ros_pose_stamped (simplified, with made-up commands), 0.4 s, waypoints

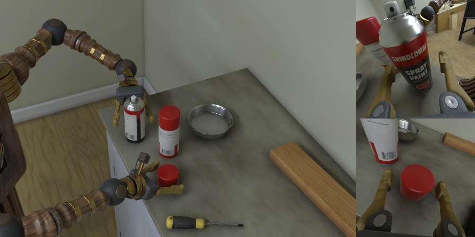R 594 208 27, 45 79 -43, 87 -49 -1, 100. L 429 347 79, 49 -84 -22, -86 -50 0, 100. Camera 864 -581 1071, -21 69 -69, 94 33 4
right_pose: {position: {x: 0.5942, y: 0.2085, z: 0.0267}, orientation: {x: -0.731, y: -0.423, z: -0.462, w: 0.272}}
right_gripper: {position: 0.1000}
left_pose: {position: {x: 0.4291, y: 0.3470, z: 0.0795}, orientation: {x: 0.677, y: -0.389, z: 0.542, w: 0.311}}
left_gripper: {position: 0.1000}

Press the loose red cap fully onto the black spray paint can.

right_pose: {position: {x: 0.5992, y: 0.2123, z: 0.0269}, orientation: {x: -0.730, y: -0.422, z: -0.464, w: 0.271}}
left_pose: {position: {x: 0.4315, y: 0.3432, z: 0.0786}, orientation: {x: 0.677, y: -0.388, z: 0.542, w: 0.311}}
